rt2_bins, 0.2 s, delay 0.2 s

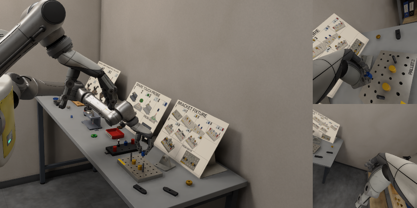R 399 -396 541, 0 0 -100, 100 0 0, 104, tips 9 -10 133, 25 112 135, 7 113 135, -11 113 131. L 696 234 81, 0 0 -100, -96 26 0, 10, tips 16 -37 135, 26 -65 136, 7 -61 135, -11 -46 61. Base. Camera 380 -1228 815, 23 92 -31, 97 -22 7

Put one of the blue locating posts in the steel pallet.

0 128 128 128 128 128 128 0 128 128 128 128 128 128 128 128 128 128 128 128 132 120 119 128 128 128 255 128 128 128 128 128 128 128 128 128 128 128 128 128 128 128
